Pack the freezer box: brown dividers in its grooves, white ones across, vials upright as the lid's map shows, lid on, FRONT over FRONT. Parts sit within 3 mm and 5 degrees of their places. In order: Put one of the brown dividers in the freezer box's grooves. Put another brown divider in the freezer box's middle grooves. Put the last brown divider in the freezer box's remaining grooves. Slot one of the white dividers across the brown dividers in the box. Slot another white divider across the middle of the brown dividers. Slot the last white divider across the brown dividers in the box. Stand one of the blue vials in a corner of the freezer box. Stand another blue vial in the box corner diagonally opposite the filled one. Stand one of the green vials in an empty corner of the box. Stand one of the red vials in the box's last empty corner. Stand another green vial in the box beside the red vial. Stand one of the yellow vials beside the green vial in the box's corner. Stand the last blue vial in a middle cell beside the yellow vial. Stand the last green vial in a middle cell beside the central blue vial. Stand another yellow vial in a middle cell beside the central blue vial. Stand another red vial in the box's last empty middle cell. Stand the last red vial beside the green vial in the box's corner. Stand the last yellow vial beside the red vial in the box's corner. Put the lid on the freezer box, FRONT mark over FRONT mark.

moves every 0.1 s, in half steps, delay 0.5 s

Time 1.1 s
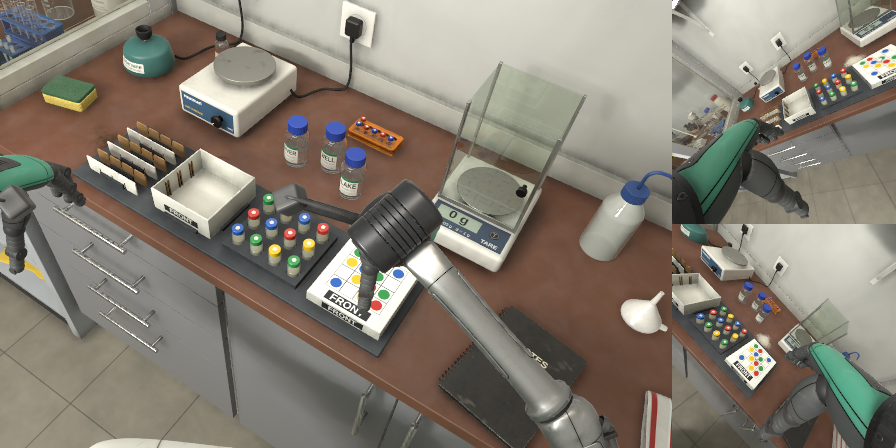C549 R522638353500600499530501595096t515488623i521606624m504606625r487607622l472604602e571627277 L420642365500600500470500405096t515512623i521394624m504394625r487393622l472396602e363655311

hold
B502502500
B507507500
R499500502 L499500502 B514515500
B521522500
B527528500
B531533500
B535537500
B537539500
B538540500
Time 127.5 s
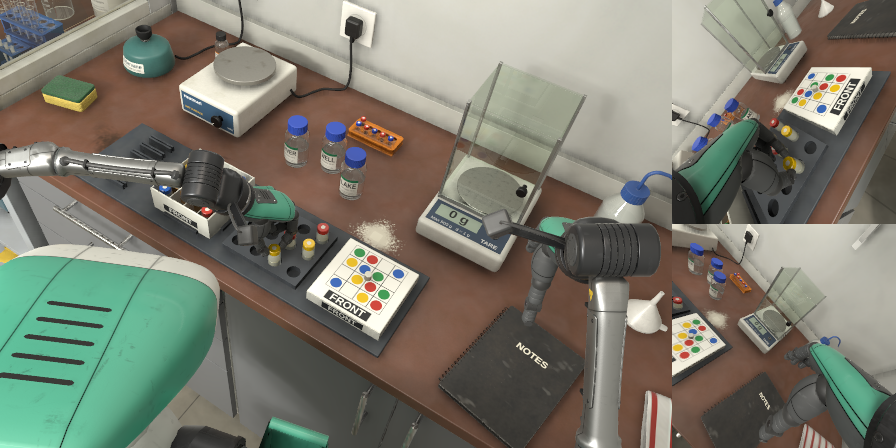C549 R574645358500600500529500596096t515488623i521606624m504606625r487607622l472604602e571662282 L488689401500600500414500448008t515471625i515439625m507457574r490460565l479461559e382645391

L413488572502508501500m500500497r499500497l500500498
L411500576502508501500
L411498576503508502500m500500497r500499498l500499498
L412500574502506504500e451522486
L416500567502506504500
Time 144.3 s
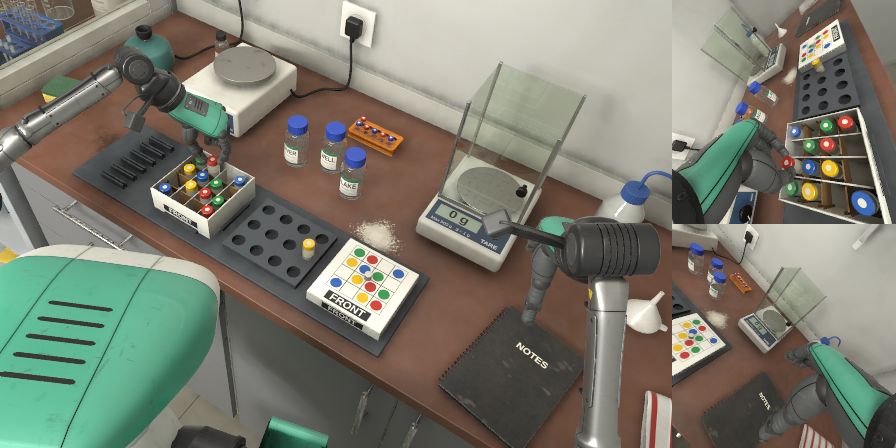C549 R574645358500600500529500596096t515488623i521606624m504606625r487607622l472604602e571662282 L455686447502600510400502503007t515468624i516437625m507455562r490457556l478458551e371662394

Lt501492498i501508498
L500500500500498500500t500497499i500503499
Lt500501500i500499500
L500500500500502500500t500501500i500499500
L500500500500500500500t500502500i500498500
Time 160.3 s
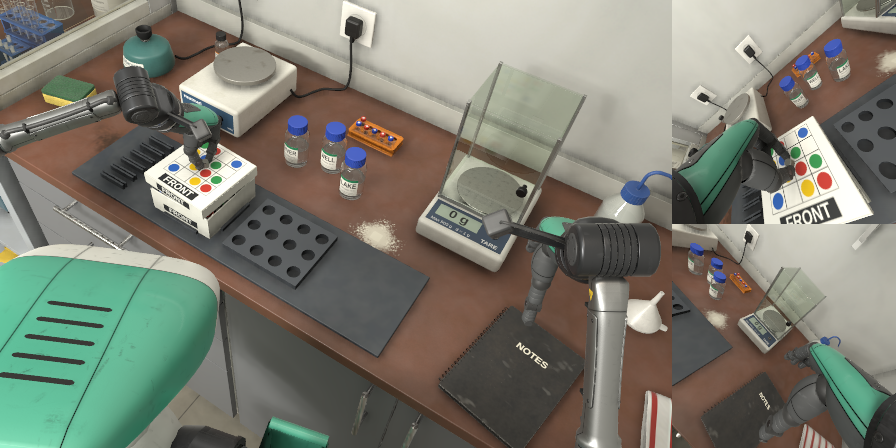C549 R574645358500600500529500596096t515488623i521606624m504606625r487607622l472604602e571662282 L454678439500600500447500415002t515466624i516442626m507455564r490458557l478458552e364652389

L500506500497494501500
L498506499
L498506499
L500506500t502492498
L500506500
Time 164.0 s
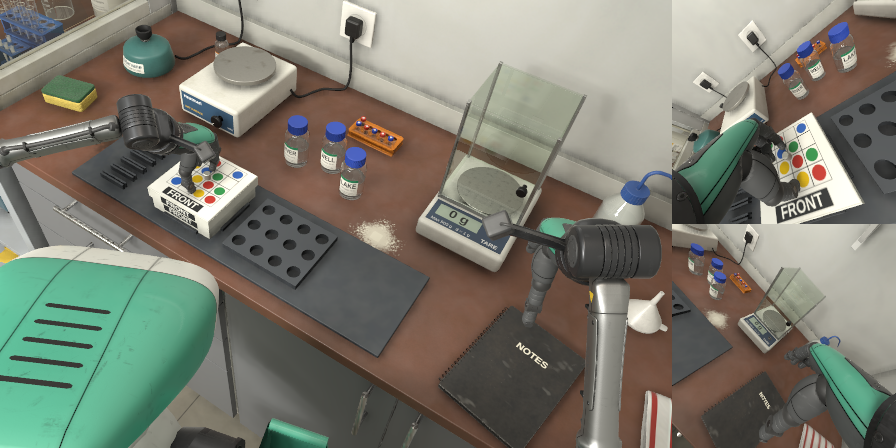C549 R574645357500600500529500596096t515488623i521606624m504606625r487607622l472604602e571662282 L453686436501600501455502411032t515486623i515421626m506456574r490460566l479461560e361654388

L466414504i499500500e493468484
L443420511t499499500i499502500
L427426518
L425436519t500499500
L436446516
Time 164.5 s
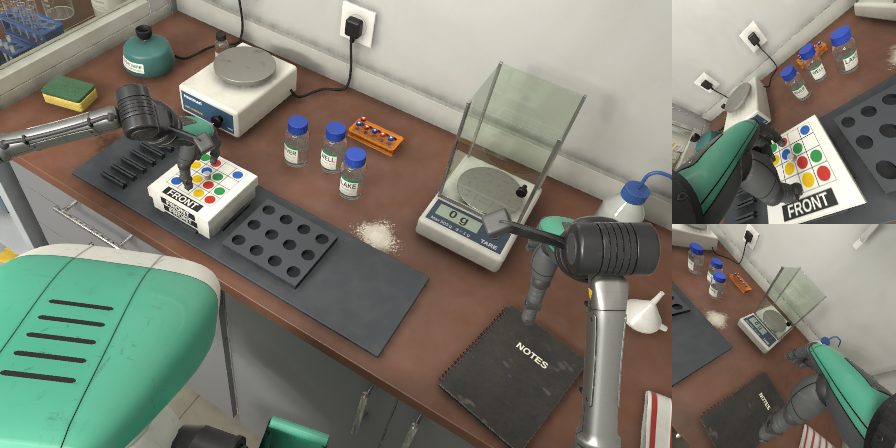C549 R574645358500600500529500596096t515488623i521606624m504606625r487607622l472604602e571662282 L452681436500600500455500411041t516492625i516414626m506456574r490460566l479461560e362653388

L452458512
L467470506
L476480505
L486490504500500500500
L495496501
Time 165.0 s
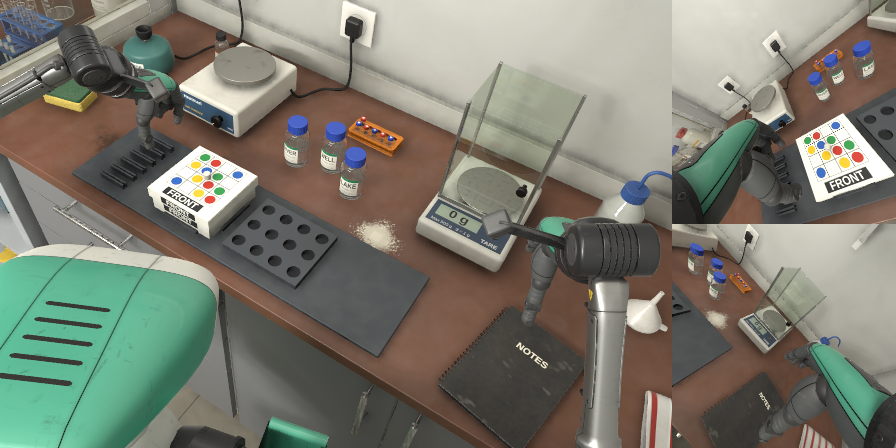C549 R574645358500600500529500596096t515488623i521606624m504606625r487607622l472604602e571662282 L435660440500600500456500410039t515491624i515416626m506456574r490460566l479461560e356649383

hold
hold
hold
hold
hold
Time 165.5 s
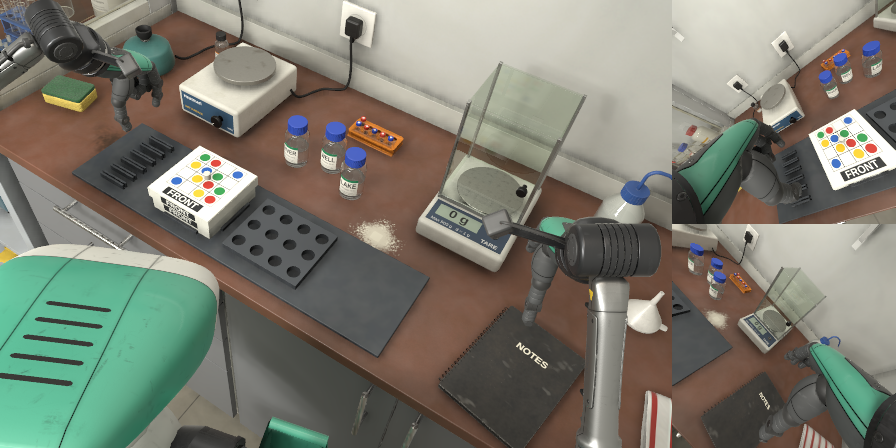C549 R574645358500600500529500596096t515488623i521606624m504606625r487607622l472604602e571662282 L430655442500600500455500411039t515491624i515416626m506456574r490460566l479461560e355648382

hold
hold
hold
hold
hold
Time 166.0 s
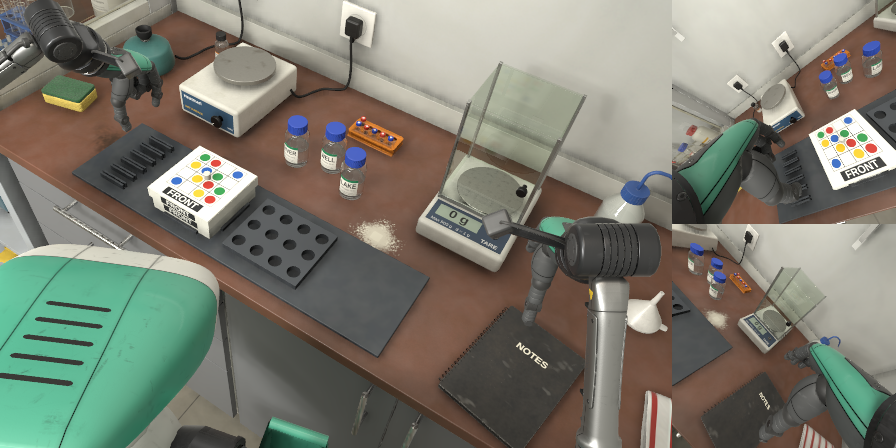C549 R574645358500600500529500596096t515488623i521606624m504606625r487607622l472604602e571662282 L430655442500600500455500410039t515491624i515416626m506456574r490460566l479461560e355648382

hold
hold
hold
hold
hold
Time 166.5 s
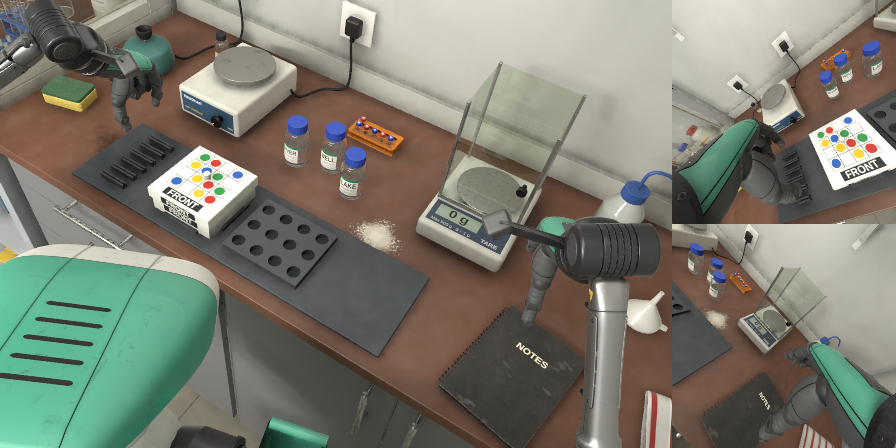C549 R574645358500600500529500596096t515488623i521606624m504606625r487607622l472604602e571662282 L430655442500600500455500410039t515491624i515416626m506456574r490460566l479461560e355648382

done
